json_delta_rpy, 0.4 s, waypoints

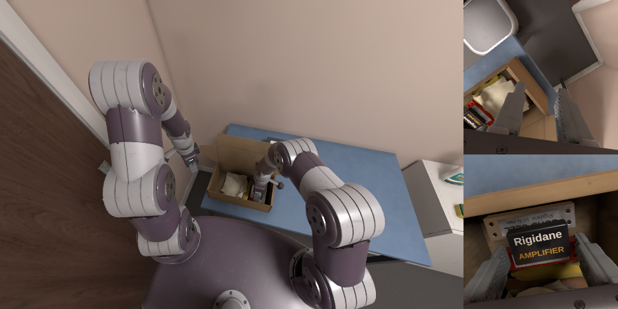R 387 -23 846, -1 0 -100, -100 0 1, 80. L 341 275 1042, 0 0 -100, 71 70 0, 38. Base. Camera 12 19 1680, 55 14 -82, 24 -97 0

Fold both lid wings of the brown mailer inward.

{"right": {"position": {"x": -0.9, "y": -0.6, "z": 52.1}, "rotation": {"roll": 0.1, "pitch": -0.2, "yaw": 0.0}}, "left": {"position": {"x": -0.2, "y": -0.2, "z": 0.3}, "rotation": {"roll": 0.1, "pitch": -0.2, "yaw": 0.2}}, "base": {"forward": 0.0, "left": 0.5, "turn_left": 0.0}}
